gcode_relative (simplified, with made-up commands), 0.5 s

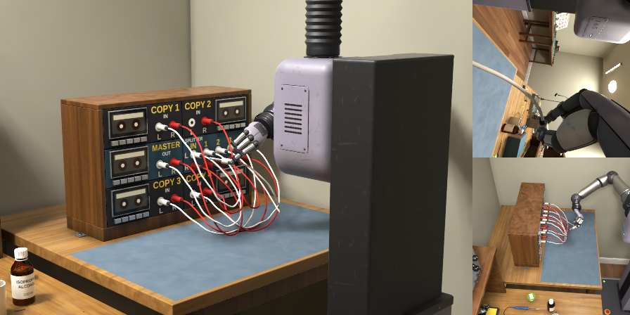R 410 -113 1005, 41 66 -64, -69 67 25, 2, tips 13 29 104, 14 50 106, 6 38 52, -8 36 47. Base. Camera -802 1023 1334, 71 -68 -19, -69 -72 0

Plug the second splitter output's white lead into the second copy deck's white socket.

G91 G1 X86.5 Y-57.3 Z60.4 A2.6 B7.2 C-30.6 S0.0
M100 (thumb) 0.7 1.6 -0.9
M100 (index) 0.2 -1.4 -0.5
